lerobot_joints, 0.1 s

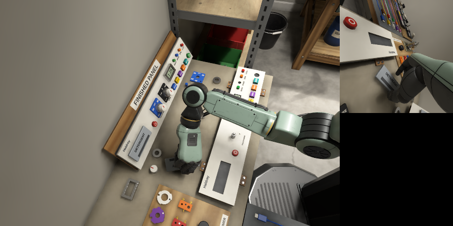R joints 26 20 77 44 -99 -127, 600 -88 890, 40 7 -91, -16 99 0, 37, tips 19 18 149, 20 95 150, 8 52 90, -13 48 80. Torso joints 763. Camera 562 160 1646, 10 -51 -85, -99 -2 -10
{"j1.pos": 25.5, "j2.pos": 19.5, "j3.pos": 76.8, "j4.pos": 43.6, "j5.pos": -99.1, "j6.pos": -127.0, "grip.pos": 32, "thumb_x.pos": 19.4, "thumb_y.pos": 17.7, "thumb_z.pos": 148.7, "index_x.pos": 19.7, "index_y.pos": 94.9, "index_z.pos": 150.2, "middle_x.pos": 7.9, "middle_y.pos": 52.5, "middle_z.pos": 89.5, "ring_x.pos": -13.1, "ring_y.pos": 48.3, "ring_z.pos": 79.5, "t1.pos": 763.1}

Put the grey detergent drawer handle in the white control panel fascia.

{"j1.pos": 25.6, "j2.pos": 19.6, "j3.pos": 75.2, "j4.pos": 43.4, "j5.pos": -98.0, "j6.pos": -128.1, "grip.pos": 32, "thumb_x.pos": 19.5, "thumb_y.pos": 18.2, "thumb_z.pos": 148.7, "index_x.pos": 19.7, "index_y.pos": 94.5, "index_z.pos": 150.2, "middle_x.pos": 7.9, "middle_y.pos": 52.4, "middle_z.pos": 89.1, "ring_x.pos": -13.2, "ring_y.pos": 48.4, "ring_z.pos": 78.8, "t1.pos": 763.1}
